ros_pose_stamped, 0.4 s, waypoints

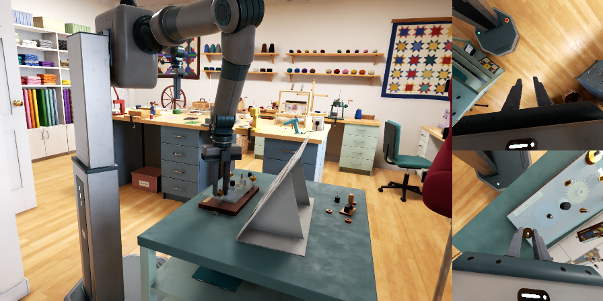R 150 -512 68, 0 1 -100, 94 -33 0, 25. L 439 279 339, 0 0 -100, 21 98 0, 31. Base. Camera -433 -1224 442, 63 74 -24, 77 -64 4
right_pose: {position: {x: 0.1502, y: -0.5121, z: 0.0677}, orientation: {x: -0.816, y: -0.578, z: -0.002, w: 0.002}}
right_gripper: {position: 0.0250}
left_pose: {position: {x: 0.4392, y: 0.2792, z: 0.3391}, orientation: {x: -0.105, y: -0.994, z: -0.001, w: 0.000}}
left_gripper: {position: 0.0306}
base: {forward: 0.0000, left: 0.0000, turn_left: 0.000}

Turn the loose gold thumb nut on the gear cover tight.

right_pose: {position: {x: 0.1512, y: -0.5126, z: 0.0671}, orientation: {x: -0.991, y: -0.131, z: -0.002, w: 0.001}}
right_gripper: {position: 0.0000}
left_pose: {position: {x: 0.4396, y: 0.2789, z: 0.3391}, orientation: {x: -0.105, y: -0.994, z: -0.002, w: 0.000}}
